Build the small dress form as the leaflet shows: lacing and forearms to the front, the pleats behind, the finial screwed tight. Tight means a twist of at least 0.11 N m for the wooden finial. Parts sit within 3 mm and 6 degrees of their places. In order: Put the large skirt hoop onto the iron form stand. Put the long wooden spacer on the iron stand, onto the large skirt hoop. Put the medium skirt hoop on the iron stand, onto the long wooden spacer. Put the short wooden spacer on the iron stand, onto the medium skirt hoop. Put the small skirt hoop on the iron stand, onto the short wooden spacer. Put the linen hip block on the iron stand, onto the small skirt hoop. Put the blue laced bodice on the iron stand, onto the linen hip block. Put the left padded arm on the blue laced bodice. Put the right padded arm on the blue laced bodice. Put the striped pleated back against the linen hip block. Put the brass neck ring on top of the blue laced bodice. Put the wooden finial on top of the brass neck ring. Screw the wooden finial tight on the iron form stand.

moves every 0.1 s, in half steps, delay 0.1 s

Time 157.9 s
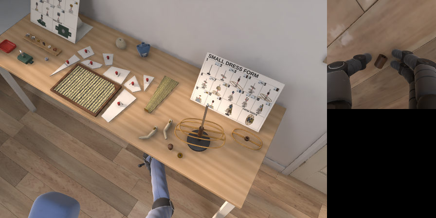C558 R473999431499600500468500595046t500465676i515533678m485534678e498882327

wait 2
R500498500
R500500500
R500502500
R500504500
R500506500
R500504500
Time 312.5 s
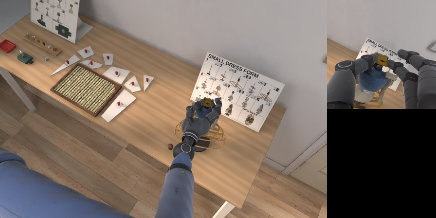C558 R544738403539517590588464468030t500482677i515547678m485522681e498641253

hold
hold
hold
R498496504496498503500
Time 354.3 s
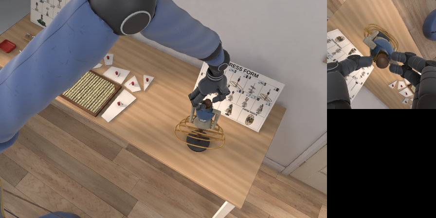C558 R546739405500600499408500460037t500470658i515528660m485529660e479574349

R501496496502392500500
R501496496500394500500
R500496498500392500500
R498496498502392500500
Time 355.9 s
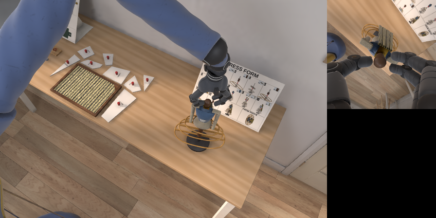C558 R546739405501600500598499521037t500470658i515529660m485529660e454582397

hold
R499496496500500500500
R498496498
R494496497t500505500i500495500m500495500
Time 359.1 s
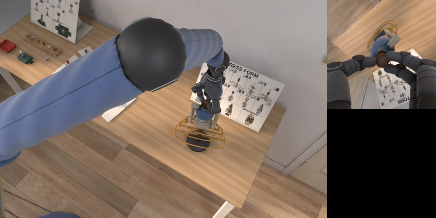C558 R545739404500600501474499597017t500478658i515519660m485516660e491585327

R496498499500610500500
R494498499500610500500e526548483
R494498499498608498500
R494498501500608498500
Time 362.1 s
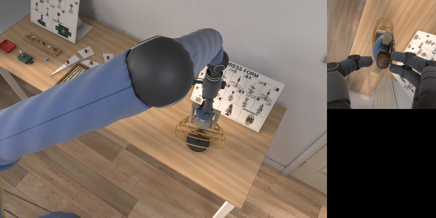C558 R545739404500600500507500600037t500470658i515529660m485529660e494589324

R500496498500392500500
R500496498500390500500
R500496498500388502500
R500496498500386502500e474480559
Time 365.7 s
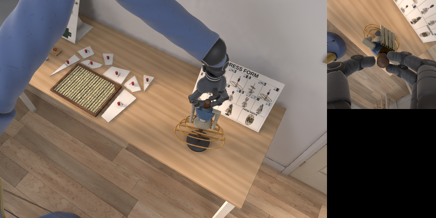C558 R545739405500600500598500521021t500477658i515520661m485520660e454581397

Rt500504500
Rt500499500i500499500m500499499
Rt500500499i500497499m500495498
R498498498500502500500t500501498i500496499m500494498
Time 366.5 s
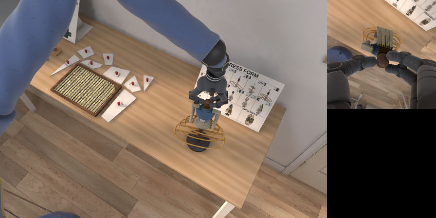C558 R545739405500600501599500484018t500478658i515520660m485518660e456578392

R498498500500616498500t500503499i500498499
R498498500500614498500i500497499
R498496498500614500500t500504499m500497499
R500496498500614500500i500496499m500496499
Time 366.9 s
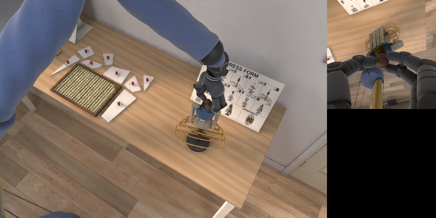C558 R545739405500600501554500416018t500479658i515519660m485518660e462574380

R501498496500614500500t500504498
R501498496500616498500
R499498496500614500500
R499498496500614500500t500505498e543520451
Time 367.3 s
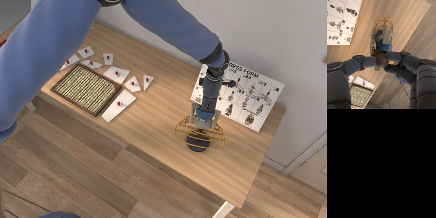C558 R545739405500600501474501403017t500478658i515518660m485517660e469572365

R499498496500614500500
R499498496498616500500
R499498494500616500500
R499498494500614498500
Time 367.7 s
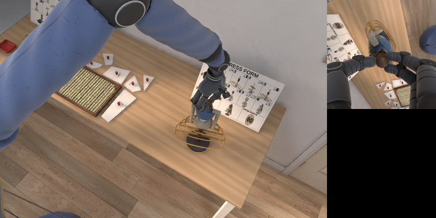C558 R545739405500600500411500453017t500478658i515518660m485517660e476573353

R497498494500614498500
R497498496500614500500
R497498496500616500500e539540461
R497498496500614500500
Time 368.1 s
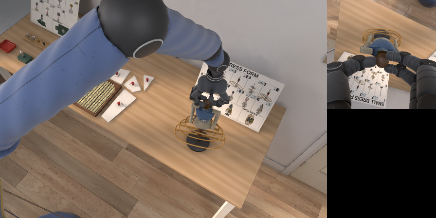C558 R546739405500600501406500534017t500479658i515518660m485517660e484577339

R495498495500614500500
R494498497500614500500
R496498498500612500500
R496498498500610500500
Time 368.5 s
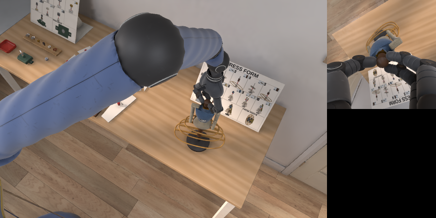C558 R545739404500600500461500592017t500479658i515518660m485517660e490584329

R496498498500610498500e529548478
R494498499500608498500
R494498499500608500500
R496498499500608500500
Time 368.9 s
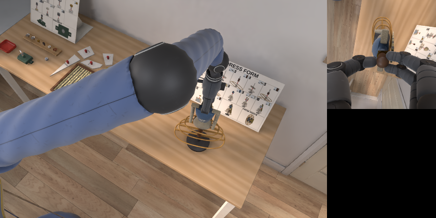C558 R545739404501600500538499592017t500479658i515519660m485517660e496592321

R496498501500610500500
R496498501500608500500
R496498501500590498500
R498498502500548498500
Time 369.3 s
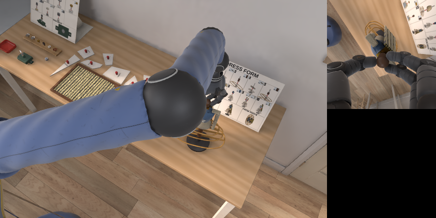C558 R545739404500600500592500539017t500479658i515519660m485518660e501601314

hold
R496498499500500500500
hold
Rt500502499i500498499m500497499
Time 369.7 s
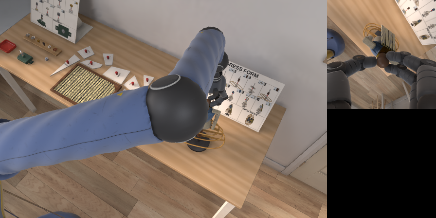C558 R544739404500600500597500526017t500479658i515519660m485518660e502603313

Rt500501500i500499500m500499500
Rt500499500i500501500m500501500
Rt500497500i500503500m500503500
Rt500495500i500504500m500504500
Rt500493500i500507500m500509500
Rt500493500i500508500m500510499
Ri500505500m500509499
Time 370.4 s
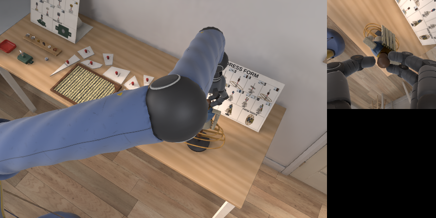C558 R544739404500600500596500527026t500475658i515524660m485523661e502603313

Rm500503500
hold
R498496498500482500500m500498501
R498496498500442500500m500499500e492484531
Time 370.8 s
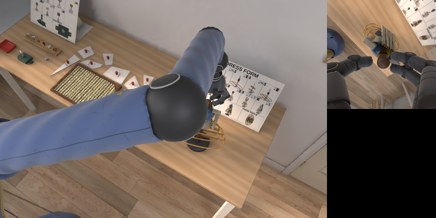C558 R544739405500600500596500527037t500470658i515529660m485530660e502603313

R498496498500408500500m500499500
R498496498500394500500
R501496496500392500500
R501496496500390500500
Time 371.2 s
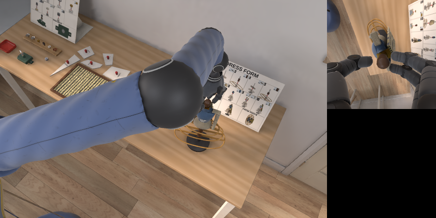C558 R545739404500600500567500574037t500470658i515529660m485529660e498597317

R501498496500390500500
R498498498500392500500e479470550
R500496498500392500500
R500494498500390500500
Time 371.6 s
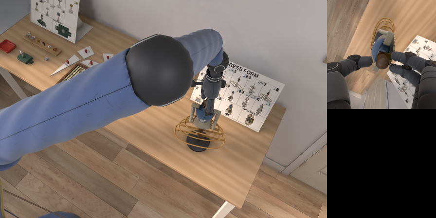C558 R545739404500600500495500600037t500470658i515529660m485529660e494589325

R498496498500390500500
R500498498500388500500
R500496498500386500500e474482559
R500496498500386500500
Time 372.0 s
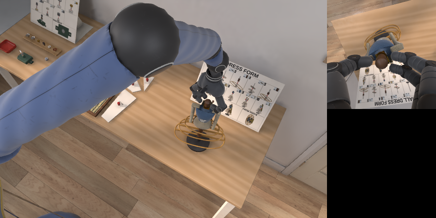C558 R545739404501600500425501566037t500470658i515529660m485529660e488581334

R498496498500386500500
R498496500500386502500
R498496500500386502500e473492567
R498498500502386500500
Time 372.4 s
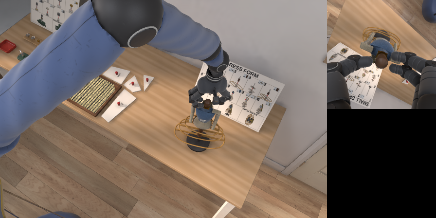C558 R545739405500600499401500488037t500470658i515529660m485529660e481575346

R498496498502384500500
R498496498500386500500
R499496496500386500500
R496496498500386500500e473512569
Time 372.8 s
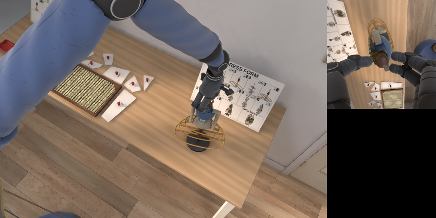C558 R545739405501600499450500413037t500470658i515529660m485529660e472572362

R496496498502384500500
R496496498502384500500
R497496496500386502500
R497496494500386500500e479528568
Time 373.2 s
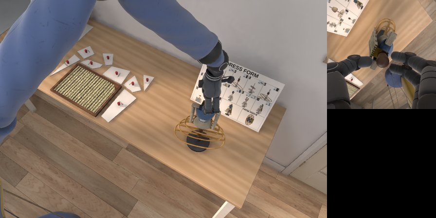C558 R545739405501600500521500402037t500470658i515529660m485529660e466572372

R497496496500384500500
R497496496500384500500
R499496494500386502500
R499496494500386502500
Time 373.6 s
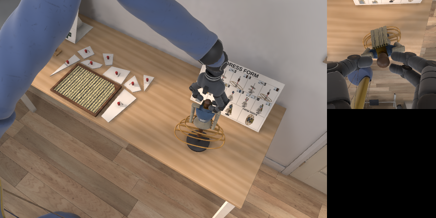C558 R544739405501600500587499450037t500470658i515529660m485529660e458575386

R499498494500388502500
R499498494502422500500e495538540
R499496496502468500500
hold
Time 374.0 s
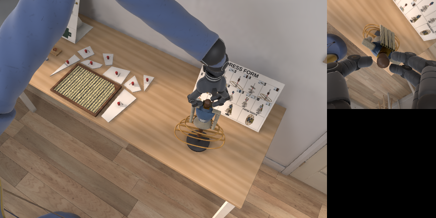C558 R544739405501600500598499521037t500470658i515529660m485529660e454581397

hold
hold
R498498498500500500500
Rt500505501i500495500m500495500
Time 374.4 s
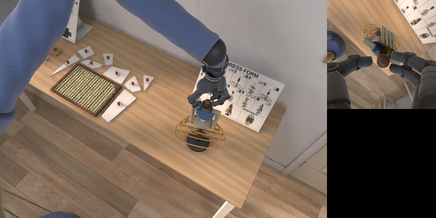C558 R544739405500600500597500523037t500470658i515529660m485529660e453581397

hold
Rt500504500i500495500m500495500
Rt500503500i500495500m500495500
Ri500495500m500495500
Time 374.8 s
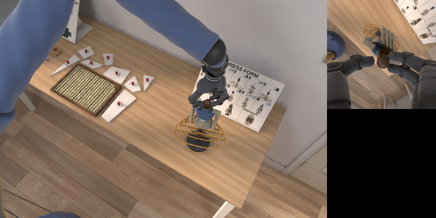C558 R544739405500600500597500524028t500474659i515524660m485524660e453582397

Rt500503500i500495500m500495500
Rt500503500i500495500m500494500
Rt500504500i500500499m500500499
Rt500504499i500501499m500501499
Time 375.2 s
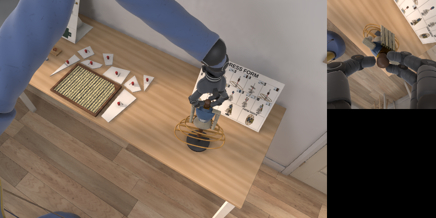C558 R545739405500600500597500523021t500477659i515520661m485520661e453582397

Rt500500499i500499499m500498499
Rt500500499i500496499m500495499
Rt500502498i500494498m500493498
Rt500503498i500494498
hold
R496496498500518500500t500504498
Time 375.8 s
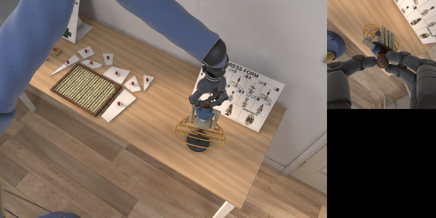C558 R545739405500600500597500523018t500478658i515519660m485518660e453582397

R496496498500560500500
R496496498502596500500
R498496498502614500500
R498496498500618500500
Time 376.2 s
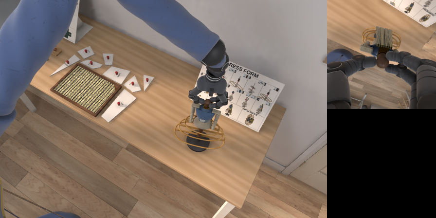C558 R545739405500600501597500476017t500479658i515518660m485518660e456578391

R498496498500616500500
R498496500500616498500
R498496498500616498500e539500445
R498496498500616500500
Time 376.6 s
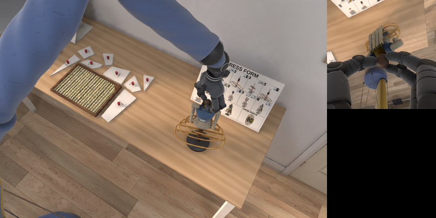C558 R545739405500600500548500412017t500479658i515518660m485518660e463573378

R498496498500616500500
R499496496500616500500
R499496496500616498500
R499496496500614498500e543520449
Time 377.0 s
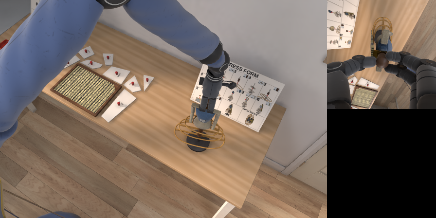C558 R545739405500600500467500406017t500478658i515518660m485517660e470572364

R499496496500616500500
R499498496500616500500
R499498496500616500500
R497496494500614500500
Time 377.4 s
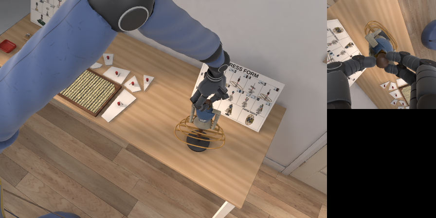C558 R546739405500600501408500462017t500478658i515518660m485517660e478574351

R497496494500614500500e540536457
R497496496500614500500
R496496498500616500500
R497498496500614500500
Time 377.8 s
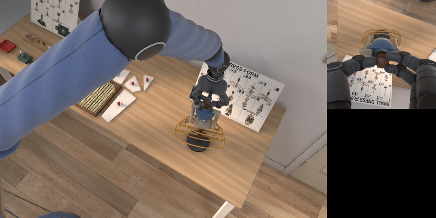C558 R546739405500600501409500542017t500478658i515518660m485517660e485578339

R495498495500612500500
R494496497500610500500
R494496497500610500500e529546476
R496498498498608500500
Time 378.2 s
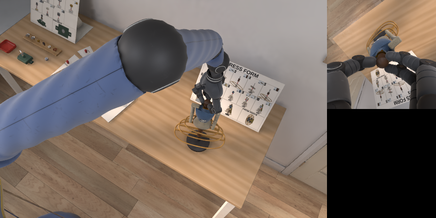C558 R545739404500600501469499595017t500478658i515518660m485517660e492585327

R496498499498608500500
R496496499500608498500
R496496499500610498500
R494496499500610500500
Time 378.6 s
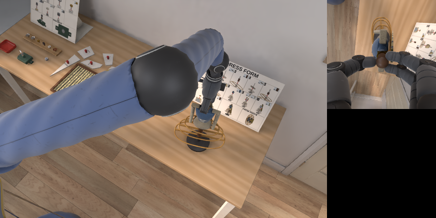C558 R545739404500600500545500589017t500478658i515518660m485518660e496593320

R494496499500608500500
R496496499500604498500
R496498499500574498500
R496498499500534500500
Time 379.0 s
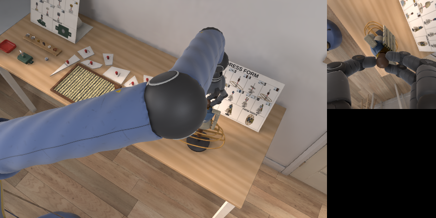C558 R545739404500600500594500534017t500479658i515518660m485518660e501602314

hold
hold
R498496500t500503499i500497499
Rt500501499i500499499m500498499
Rt500499500i500501500m500501500
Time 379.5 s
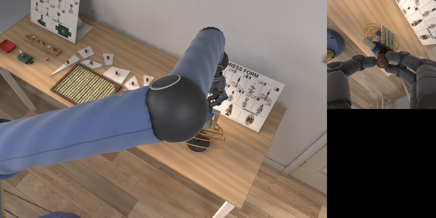C558 R545739404500600500597500526017t500478658i515518660m485518660e502604313

Rt500498500i500502500m500502500
Rt500497500i500503500m500503500
Rt500496500i500503500m500503500
Rt500493500i500508499m500509499
Ri500509499m500509499
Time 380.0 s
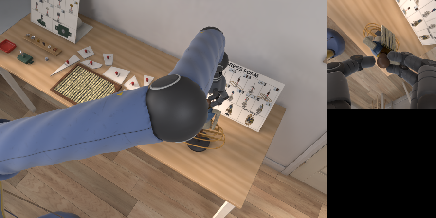C558 R544739404500600500596500527025t500475658i515522660m485522661e502604313

Ri500506500
Rm500502500
R498498498500498500500i500500501
R498498498500468500500
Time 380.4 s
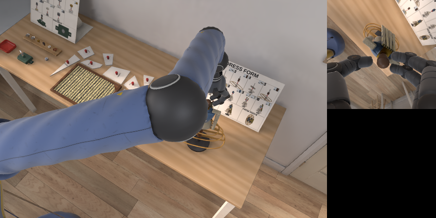C558 R544739405500600500596500527037t500470658i515529660m485530660e502604313

R498496498500428500500e490478531
R499496496500400500500
R499496496500392500500
R498496498500392500500
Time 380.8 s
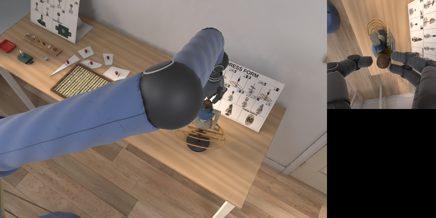C558 R545740404500600500569500572037t500470658i515529660m485529660e499598317

R500496498500392500500
R500498498500392500500e480470546
R499498496500392500500
R499496496500392500500
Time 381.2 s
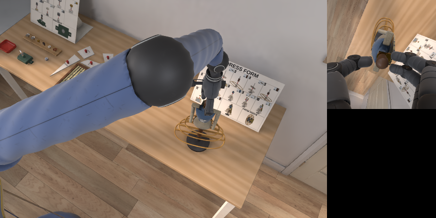C558 R545740404500600500498500600037t500470658i515529660m485529660e495590323

R500494498500392500500
R500496498500392500500
R500498498500392502500e477480555
R500496498500392502500
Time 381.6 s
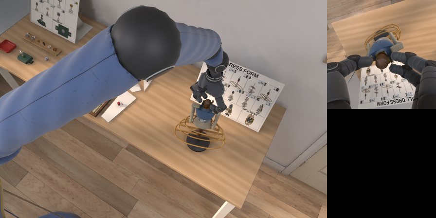C558 R545740404501600500428501569037t500470658i515529660m485529660e489583332

R500496500500392500500
R498496500502392500500
R498496498502392500500
R500496498500394500500e474492563
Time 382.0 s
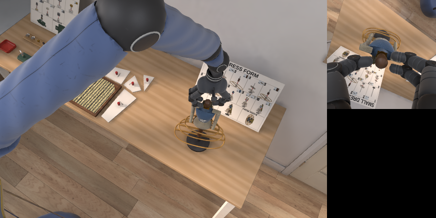C558 R545739405500600500400500498037t500470658i515529660m485529660e483577342

R498496500500394500500
R496496499500422500500
R498496498502466500500
hold
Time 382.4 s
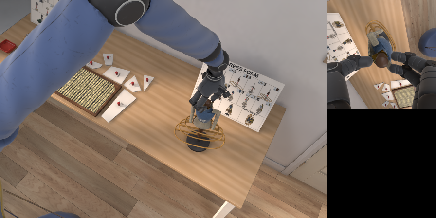C558 R545739405501600499421500439037t500470658i515529660m485529660e476573354

hold
hold
hold
R496496498
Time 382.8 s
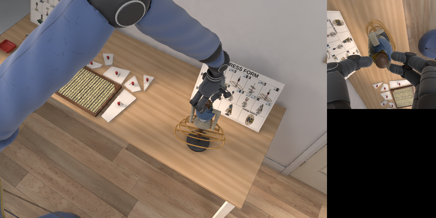C558 R546739405500600500421500439037t500470658i515529660m485529660e476573353

hold
R497496496
hold
hold
